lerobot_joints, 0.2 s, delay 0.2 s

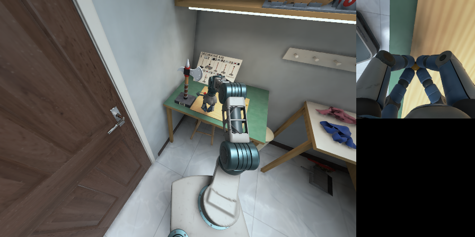R joints 27 -26 55 65 0 60 64, 710 -81 63, 0 0 -100, 43 -90 0, 12, tips 0 -16 157, 15 0 157, 0 15 157, -16 0 157. Torso joints 585. Base. Camera 17 163 772, 64 0 -77, 0 -100 0
{"j1.pos": 26.5, "j2.pos": -25.8, "j3.pos": 54.9, "j4.pos": 65.4, "j5.pos": 0.2, "j6.pos": 59.6, "j7.pos": 63.5, "grip.pos": 8, "thumb_x.pos": 0.0, "thumb_y.pos": -15.8, "thumb_z.pos": 157.0, "index_x.pos": 15.2, "index_y.pos": 0.0, "index_z.pos": 157.2, "middle_x.pos": 0.0, "middle_y.pos": 15.4, "middle_z.pos": 156.7, "ring_x.pos": -15.8, "ring_y.pos": 0.0, "ring_z.pos": 156.6, "t1.pos": 584.6, "forward.pos": 0.0, "left.pos": 0.0, "turn_left.pos": 0.0}

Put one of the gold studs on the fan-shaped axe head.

{"j1.pos": 29.9, "j2.pos": -34.9, "j3.pos": 44.4, "j4.pos": 80.5, "j5.pos": 4.8, "j6.pos": 44.6, "j7.pos": 67.5, "grip.pos": 0, "thumb_x.pos": 0.0, "thumb_y.pos": -14.3, "thumb_z.pos": 156.5, "index_x.pos": 11.9, "index_y.pos": 0.0, "index_z.pos": 155.9, "middle_x.pos": 0.0, "middle_y.pos": 12.5, "middle_z.pos": 155.4, "ring_x.pos": -12.9, "ring_y.pos": 0.0, "ring_z.pos": 155.2, "t1.pos": 584.6, "forward.pos": 0.1, "left.pos": 0.0, "turn_left.pos": 0.0}
